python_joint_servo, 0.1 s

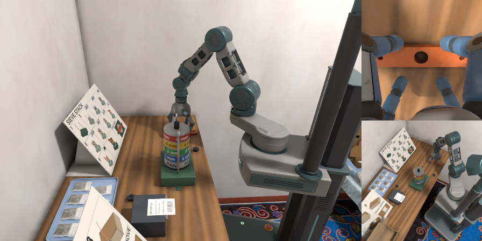R joints 45 -26 26 124 0 30 4, 481 -220 838, 0 0 -100, 92 -38 0, 80, tips 0 -50 157, 49 0 157, 0 49 157, -50 0 157. Torso joints 591. Base. Camera 264 956 1529, 16 -87 -47, -98 -19 2
arm.servo_j([0.786, -0.460, 0.446, 2.166, -0.001, 0.531, 0.069])
arm.gripper.move(0.080)
arm.move_thumb(0.000, -0.050, 0.157)
arm.move_index(0.049, 0.000, 0.157)
arm.move_middle(0.000, 0.049, 0.157)
arm.move_ring(-0.050, 0.000, 0.157)
torso.move(0.591)
base.move(0.000, 0.000, 0.000)

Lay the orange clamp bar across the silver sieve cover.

arm.servo_j([0.784, -0.461, 0.451, 2.169, 0.001, 0.519, 0.070])
